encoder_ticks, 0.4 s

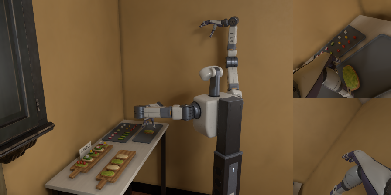R joints 148 19 -29 45 67 -102 10, 376 -179 867, 58 37 -72, 63 36 69, 96, tips 15 -12 123, 21 106 124, 4 106 125, -13 107 122, -28 104 102. L joints 84 47 -96 106 47 -91 105, 579 259 61, 0 1 -100, -73 -69 0, 67, tips 15 9 124, 15 -102 125, 6 -43 74, -10 -40 66, -21 -39 59. Torso joints 692. Base. Camera -1286 1208 871, 86 -44 -25, -45 -89 -2
3734,2260,1715,2565,2813,888,2166,96,15,-12,123,21,106,124,4,106,125,-13,107,122,-28,104,102,3007,2579,957,3249,2588,1010,3247,67,15,9,124,15,-102,125,6,-43,74,-10,-40,66,-21,-39,59,692,0,0,2048

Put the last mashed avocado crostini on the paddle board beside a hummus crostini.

3734,2260,1715,2564,2813,888,2166,96,15,-12,123,21,106,124,4,106,125,-13,107,122,-28,104,102,2985,2577,951,3243,2569,1022,3262,72,15,12,123,15,-105,124,6,-43,74,-10,-40,66,-21,-39,59,692,0,0,2048
